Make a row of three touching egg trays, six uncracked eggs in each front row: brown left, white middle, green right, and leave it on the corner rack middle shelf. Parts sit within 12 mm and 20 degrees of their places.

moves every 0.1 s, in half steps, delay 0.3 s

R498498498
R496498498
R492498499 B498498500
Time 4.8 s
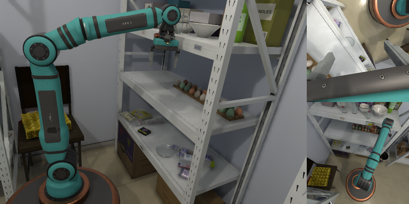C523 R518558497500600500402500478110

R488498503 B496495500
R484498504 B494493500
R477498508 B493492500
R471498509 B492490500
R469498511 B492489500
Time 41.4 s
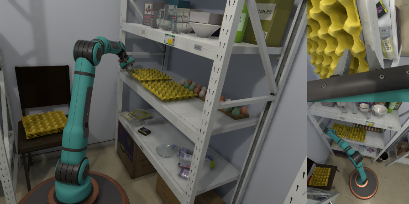C523 R474615649554584505424551460032

R503498490
R501498494500500500514
hold
hold
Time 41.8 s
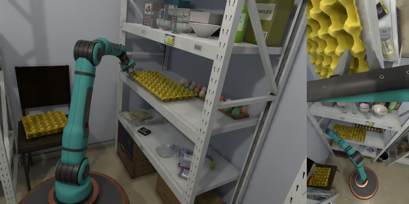C523 R477619648554584505424551460032

hold
hold
hold
R486478497
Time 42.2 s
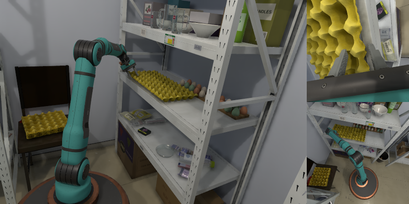C523 R477619647554584505424551460046

R474458496
R459440492
R447442487500498500500
R428476477500490498500
R411516463502482498500
R400544456502476498500
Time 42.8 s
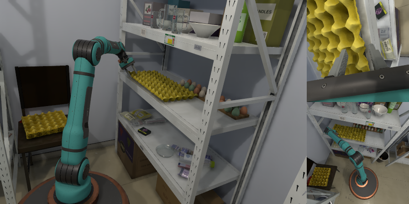C523 R473614647554584505424551460046

R396552452502474498500
R396554452502472498500
R396556452502472500500
R398556452502470500500
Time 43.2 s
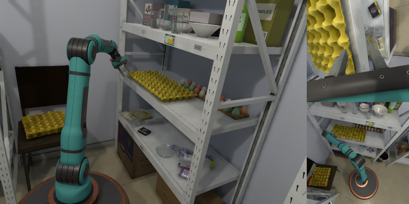C523 R459614642554583511429553453046

R398558454500470500500
R398560452500468500500
R400562452500468502500
R402564453502468502500
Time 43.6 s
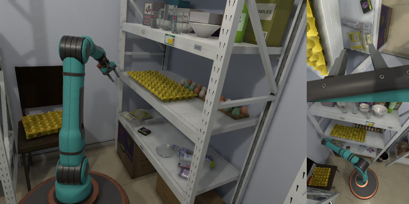C523 R442623634553582520438554443046

R402564453502466502500
R402566453500464502500
R404568451500462502500
R404570451500462502500
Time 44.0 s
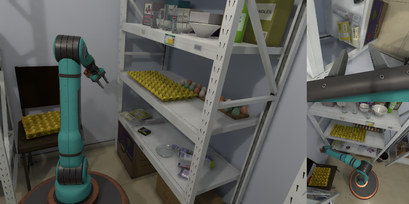C523 R421636625547582532453554431046

R406570451500462502500
R406570453500462502500
R406570453498462502500
R404570453498462502500
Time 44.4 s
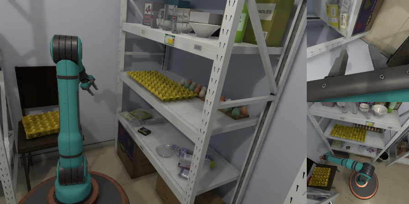C523 R404649616539582542470555422046

R404572453498462502500
R404572453498460502500
R404572453498460502500
R404572453498462502500
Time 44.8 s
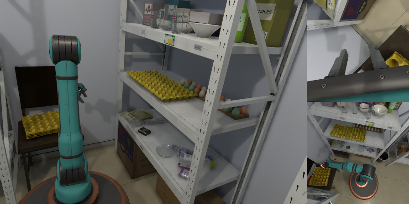C523 R386662608527582550489554417046

R404572453498462502500
R404574453498462500500
R404574453498462500500
R404574451498462500500
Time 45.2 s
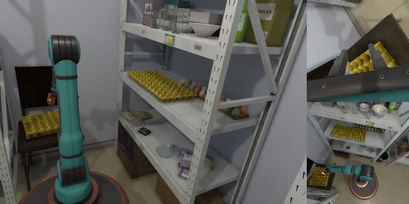C523 R368676599514583554510553416046

R404572451498462500500
R406570451498462500500
R408564451498464500500
R424552459498472502500
